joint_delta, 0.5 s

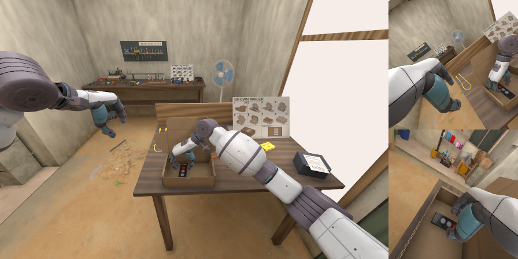R joints 81 22 -53 88 75 -77 -35, 741 59 876, 0 -1 -100, 9 100 -1, 46, tips 21 26 153, 30 92 154, 6 92 154. L joints 81 64 -30 130 58 -82 42, 658 274 1165, 25 -4 -97, -95 16 -25, 31, tips 21 -23 153, 21 -93 155, 9 -54 93. Torso joints 436. Base. Head 0 31. Camera 227 0 1413, 85 0 -52, 0 -100 0

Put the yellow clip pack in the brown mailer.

R526560537558539458547504t500497500i500501500m500501500 L499499499500498500501499t500500500i500500500m500500500 T501 B500500500
